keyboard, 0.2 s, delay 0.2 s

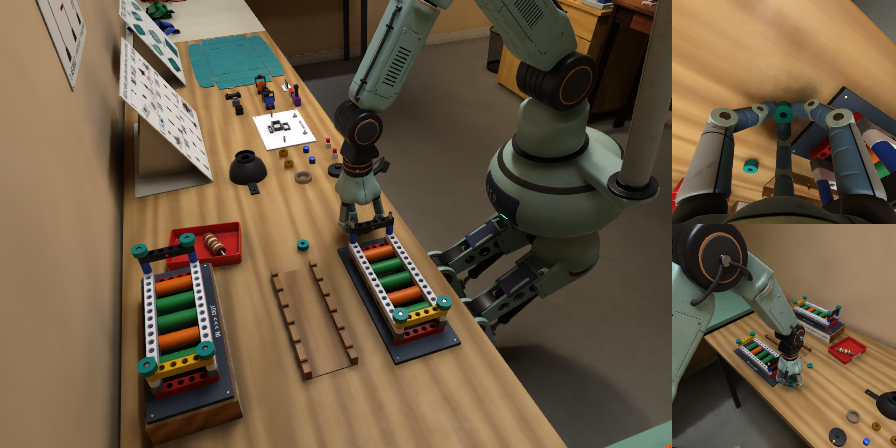R 29 673 806, 0 100 0, 32 0 -95, 19, tips 0 -19 146, 16 9 146, -13 7 146. Base. Camera 683, -2 64 77, 100 3 0

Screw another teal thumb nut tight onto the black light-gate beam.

> d3 r20 s2 q3 x15
